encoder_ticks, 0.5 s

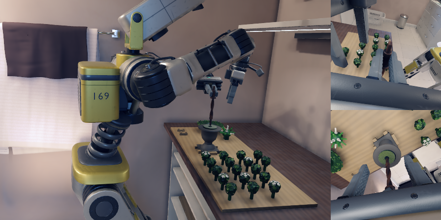R joints 113 -11 -114 49 -45 87 82, 471 93 1032, -15 8 -99, -49 -87 0, 66. L joints 88 60 -94 95 -17 69 -90, 416 133 1047, -22 -93 -28, -97 23 0, 12. Torso joints 386. Base. Camera -163 -886 1255, 33 91 -25, 94 -33 6
3337,1921,756,2602,1538,3040,2984,66,3054,2736,976,3124,1859,2830,1029,12,386,0,0,2048

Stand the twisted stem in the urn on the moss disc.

3337,1921,757,2601,1538,3040,2983,66,3048,2731,976,3117,1857,2835,1021,0,386,0,0,2048
